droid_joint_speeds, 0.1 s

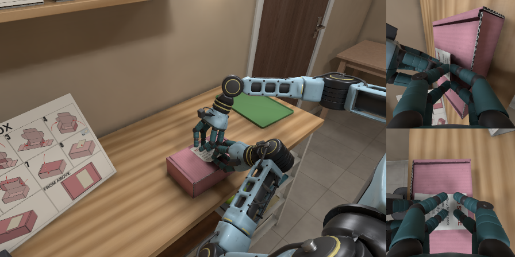R joints 76 21 -81 67 99 -68 41, 566 1 97, 0 50 -87, 100 -1 0, 9, tips 19 -13 131, 19 13 131, -19 13 131, -19 -13 131. L joints 32 9 -65 109 -18 -94 65, 497 -11 93, 81 6 -58, -58 -1 -81, 0, tips 19 4 131, 19 -7 130, -19 -5 131, -19 5 131. Torso joints 752. Base. Camera 93 423 659, 62 -49 -61, -62 -78 1

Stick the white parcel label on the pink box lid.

[-0.07, -0.04, -0.01, -0.09, -0.02, 0.04, -0.07, 0.91, 0.000, 0.000, 0.000, 0.000, 0.000, 0.000, 0.000, 0.000, 0.000, 0.000, 0.000, 0.000, 0.00, 0.00, 0.01, -0.01, 0.01, 0.01, 0.00, 1.00, 0.000, 0.000, 0.000, 0.000, 0.000, 0.000, 0.000, 0.000, 0.000, 0.000, 0.000, 0.000, 0.000, 0.000, 0.000, 0.00]
